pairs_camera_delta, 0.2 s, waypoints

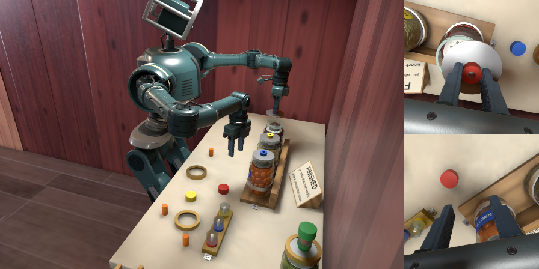R 131 62 1208, -1 88 47, 68 -34 65, 49. L 333 -112 1406, -3 88 47, 34 -43 84, 25. Base. Camera 791, 2 -88 -47

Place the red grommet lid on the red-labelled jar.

R: position x=-33 y=+39 z=-22 rotation rx=-0.1 ry=-0.1 rz=+0.2 | L: position x=+8 y=+7 z=-19 rotation rx=-0.1 ry=+0.1 rz=-0.2 grip=-2
